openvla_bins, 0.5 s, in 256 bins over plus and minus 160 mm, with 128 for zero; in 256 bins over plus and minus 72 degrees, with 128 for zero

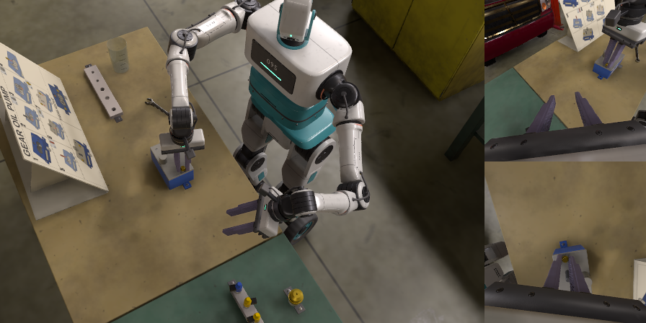R -190 16 1754, -8 53 84, -98 13 -17, 18. L -34 171 1557, -74 26 63, 16 -83 53, 50. Base. Camera 2564, 6 -53 -85

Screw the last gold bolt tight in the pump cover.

128 128 128 135 74 41 35 128 128 128 128 128 128 100 128 128 128
